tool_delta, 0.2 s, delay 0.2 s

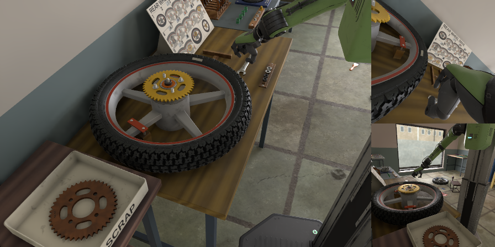R 184 642 990, 5 99 12, -66 -6 75, 13, tips 18 27 106, 17 67 107, 6 44 74, -10 40 66. Base. Camera 777, -4 70 71, 100 6 0

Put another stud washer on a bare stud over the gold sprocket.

R415484552507499502501t500500500i500500500m500500500r500500500 B500500500
